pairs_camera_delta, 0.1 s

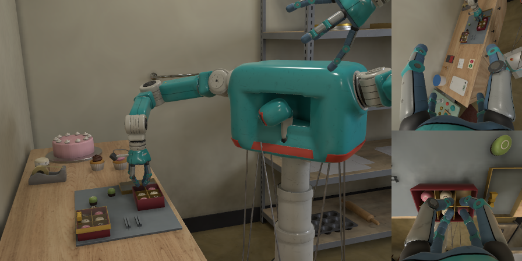R -199 185 1513, 4 97 24, 49 -23 84, 21, tips 0 -17 123, 16 0 124, 0 18 123, -16 0 124. L 237 -191 857, -73 52 45, 38 -23 89, 126, tips 0 73 123, 73 0 123, 0 -73 123, -73 0 123. Base. Camera 601, -3 -97 -23

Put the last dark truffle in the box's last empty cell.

R: position x=-40 y=+8 z=-31 rotation rx=+0.1 ry=+0.0 rz=+0.2 grip=-4 thumb thumb_x=+0 thumb_y=+3 thumb_z=-1 index index_x=-4 index_y=+0 index_z=-2 middle middle_x=+0 middle_y=-4 middle_z=-2 ring ring_x=+5 ring_y=+0 ring_z=-2 | L: position x=+0 y=+0 z=+0 | base forward=+0 left=+0 turn_left=+0.0
